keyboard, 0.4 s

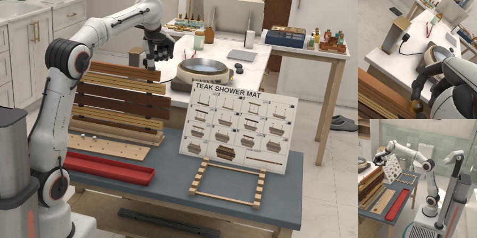R -66 543 1668, 1 100 -1, 26 0 96, 4, tips 12 48 155, 37 83 156, 9 64 98, -14 59 88, -31 58 79. Base. Camera 856, 3 41 91, 100 -7 0

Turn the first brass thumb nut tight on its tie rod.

> x4 thumb 5 -1 0 index -6 2 0
